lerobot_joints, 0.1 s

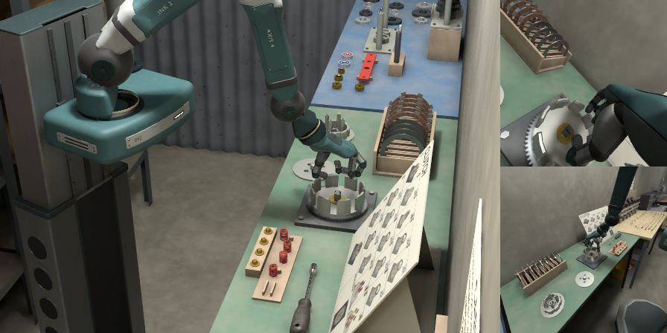R joints -37 43 124 -25 6, 446 309 86, -2 6 -100, 85 53 2, 30, tips 16 15 107, 16 76 108, 7 44 67. Torso joints 774. Base. Camera 1182 -1097 1041, -50 71 -50, 83 56 -2
{"j1.pos": -36.5, "j2.pos": 43.4, "j3.pos": 123.8, "j4.pos": -25.3, "j5.pos": 6.0, "grip.pos": 31, "thumb_x.pos": 15.8, "thumb_y.pos": 14.9, "thumb_z.pos": 107.2, "index_x.pos": 16.1, "index_y.pos": 76.4, "index_z.pos": 108.0, "middle_x.pos": 6.5, "middle_y.pos": 43.6, "middle_z.pos": 67.3, "t1.pos": 774.5, "forward.pos": 0.0, "left.pos": 0.0, "turn_left.pos": 0.0}

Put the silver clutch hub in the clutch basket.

{"j1.pos": -36.5, "j2.pos": 42.9, "j3.pos": 123.8, "j4.pos": -24.7, "j5.pos": 6.0, "grip.pos": 28, "thumb_x.pos": 16.3, "thumb_y.pos": 17.5, "thumb_z.pos": 106.5, "index_x.pos": 16.0, "index_y.pos": 75.9, "index_z.pos": 108.1, "middle_x.pos": 6.5, "middle_y.pos": 43.2, "middle_z.pos": 73.3, "t1.pos": 774.4, "forward.pos": 0.1, "left.pos": 0.0, "turn_left.pos": 0.0}
